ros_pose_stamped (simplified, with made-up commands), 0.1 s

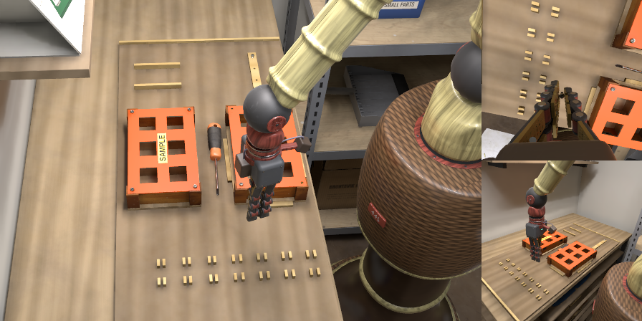R 505 -47 126, 0 1 -100, -13 -99 -1, 8. Base. Camera 978 623 1208, -35 -55 -75, -87 48 5
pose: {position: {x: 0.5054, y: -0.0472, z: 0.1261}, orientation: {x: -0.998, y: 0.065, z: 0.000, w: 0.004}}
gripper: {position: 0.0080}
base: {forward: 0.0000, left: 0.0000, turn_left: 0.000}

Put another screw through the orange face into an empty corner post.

pose: {position: {x: 0.4795, y: -0.0563, z: 0.1259}, orientation: {x: -0.985, y: -0.175, z: 0.005, w: 0.002}}
gripper: {position: 0.0000}
base: {forward: 0.0002, left: 0.0000, turn_left: 0.000}
